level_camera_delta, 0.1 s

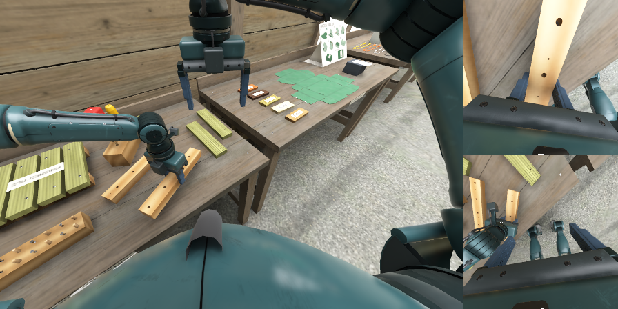R -35 181 334, 0 100 0, 99 0 12, 110. L -193 439 298, 0 100 0, 93 0 -37, 44. Base. Camera 498, 0 73 68, 100 0 0

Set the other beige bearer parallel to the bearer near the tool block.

R500500500 L499523499500500500485 B500500500
